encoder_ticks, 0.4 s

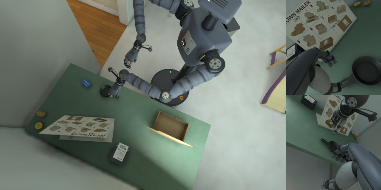R joints 100 44 -127 123 23 -38 83, 492 -91 961, 14 10 -98, 81 56 17, 60, tips 15 9 124, 22 84 125, 4 84 125, -13 84 122, -27 87 109. L joints 69 13 -79 65 30 -80 98, 699 82 928, 12 -12 -99, -77 -63 -1, 50, tips 15 -14 124, 24 -79 125, 6 -79 125, -10 -40 66, -21 -39 60. Torso joints 753. Base. Camera 634 453 1981, -14 -25 -96, -95 32 5
3186,2546,605,3443,2312,1615,2994,60,15,9,124,22,84,125,4,84,125,-13,84,122,-27,87,109,2830,2194,1150,2787,2391,1142,3162,50,15,-14,124,24,-79,125,6,-79,125,-10,-40,66,-21,-39,60,753,0,0,2048

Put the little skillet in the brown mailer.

3186,2546,605,3444,2312,1615,2994,60,15,9,124,22,84,125,4,84,125,-13,85,122,-27,87,109,2797,2108,1151,2623,2360,1208,3184,50,15,-14,124,24,-79,125,7,-80,125,-10,-40,66,-21,-39,60,753,0,0,2048
